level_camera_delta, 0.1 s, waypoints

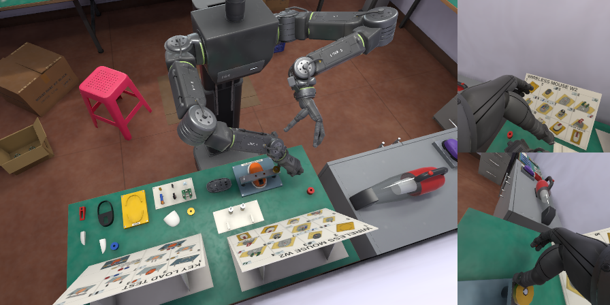R 249 948 469, 0 100 1, 97 0 -24, 59, tips 21 2 104, 20 73 105, 5 74 105, -8 34 56, -18 33 50. L 225 657 438, -42 66 -63, -81 5 59, 81, tips 13 10 103, 18 -89 104, 3 -89 105, -11 -90 102, -24 -88 86. Base. Camera 1028, 0 87 50, 100 0 0

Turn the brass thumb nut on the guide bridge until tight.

R495501485500500499493t493507500i500500499m500500500r500500501l501500500 L501500499500500500500 B500500500
